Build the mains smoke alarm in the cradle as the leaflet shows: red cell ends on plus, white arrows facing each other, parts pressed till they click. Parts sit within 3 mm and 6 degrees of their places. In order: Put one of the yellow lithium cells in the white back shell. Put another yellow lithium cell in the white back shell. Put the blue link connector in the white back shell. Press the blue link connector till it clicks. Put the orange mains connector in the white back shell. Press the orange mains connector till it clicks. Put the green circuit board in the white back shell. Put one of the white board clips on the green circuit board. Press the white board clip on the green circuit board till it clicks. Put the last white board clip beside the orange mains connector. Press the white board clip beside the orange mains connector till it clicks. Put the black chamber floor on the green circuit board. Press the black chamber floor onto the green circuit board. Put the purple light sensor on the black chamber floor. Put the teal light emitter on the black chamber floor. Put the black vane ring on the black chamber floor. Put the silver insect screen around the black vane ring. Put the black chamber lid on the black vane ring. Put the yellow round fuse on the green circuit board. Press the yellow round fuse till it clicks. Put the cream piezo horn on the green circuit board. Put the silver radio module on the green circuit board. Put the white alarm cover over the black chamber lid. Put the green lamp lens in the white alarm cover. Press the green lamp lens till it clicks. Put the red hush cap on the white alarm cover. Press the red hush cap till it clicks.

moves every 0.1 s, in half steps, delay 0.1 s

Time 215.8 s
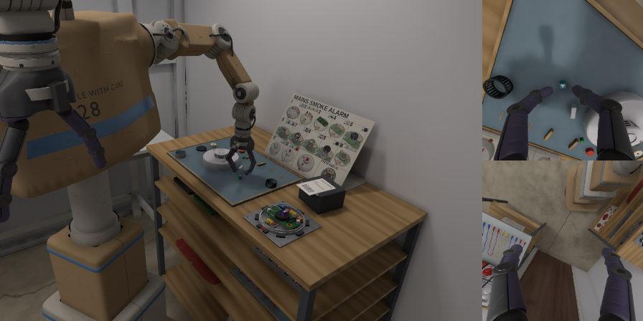C527 R448565352500600500543500590126t500426646i500574647e398496331 L513670557500600500406500534029t500523646i500477646e486553572

L498522499t500496500i500504500
L496510499t500496500i500504500
Lt500496500i500504500
Lt500496500i500504500
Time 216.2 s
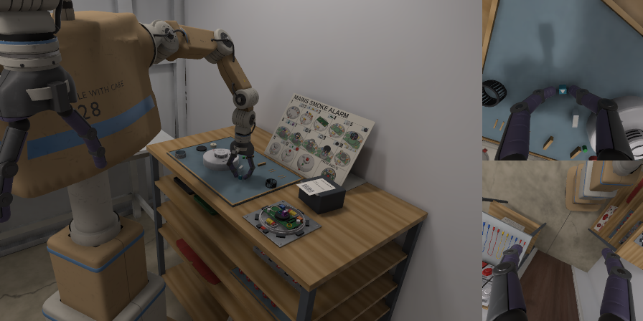C527 R448565352500600500543500590126t500426646i500574647e397496331 L513675557500600500406499535018t500517646i500483646e487557570

Lt500496500i500504500
Lt500496500i500504500
Lt500496500i500504500
Lt500501500i500501500
Lt500495498i500508497
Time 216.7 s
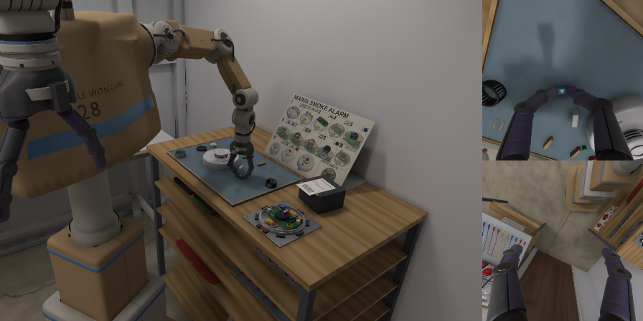C527 R448565352500600500543500590126t500426646i500574647e398496331 L513674557500600500406500535010t500513646i500486647e487557570

L498492499t500489495i500516493
L498470499t500484492i500522489
L500446496498506499500t500485493
L509444476498530499500i500522489
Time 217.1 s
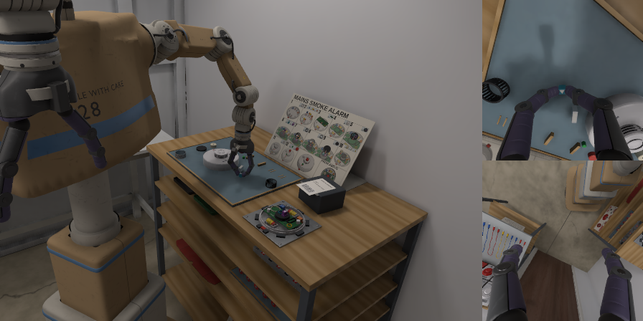C527 R448565352500600500543500590126t500426646i500574647e398496331 L514669557500600500407500537006t500511645i500488646e486553572

L520456452500552500500
L529472436502564501500
L534482427500570500500
L535486424500572500500
